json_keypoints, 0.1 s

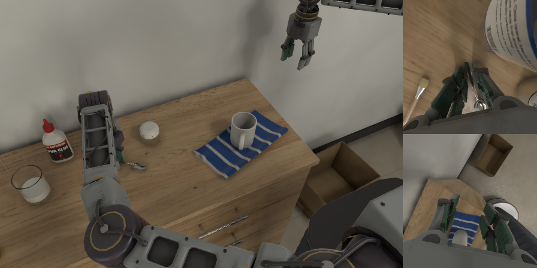R 699 -200 1058, 0 0 -100, -96 -29 0, 55. L 695 446 878, 0 0 -100, 76 -65 0, 21. Camera 2 458 1707, 61 -27 -75, -42 -91 -1
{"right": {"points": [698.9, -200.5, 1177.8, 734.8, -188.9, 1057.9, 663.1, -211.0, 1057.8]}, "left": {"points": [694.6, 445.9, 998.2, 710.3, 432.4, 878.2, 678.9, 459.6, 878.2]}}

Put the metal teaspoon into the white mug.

{"right": {"points": [699.4, -200.2, 1177.6, 735.2, -188.7, 1057.6, 663.5, -210.7, 1057.5]}, "left": {"points": [695.0, 446.1, 994.6, 708.6, 433.7, 874.6, 680.4, 458.2, 874.7]}}
